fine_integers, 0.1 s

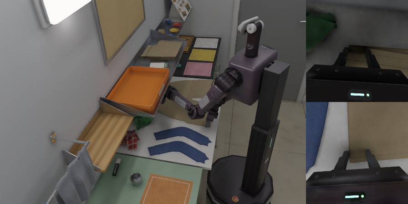R 237 146 18, 23 12 -97, 48 -88 1, 46. L 674 251 19, 47 25 -85, 48 -88 0, 46. Base. Camera -613 1369 1324, 61 -53 -59, -70 -71 -8
23727,14576,1814,-29631,-7628,-3886,4638,67407,25054,1936,-28044,-7139,-8086,4623,0,0,0

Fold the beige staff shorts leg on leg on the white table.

23756,14573,1481,-29623,-7629,-3871,4638,67349,25046,1509,-28046,-7140,-8074,4622,-13,15,1
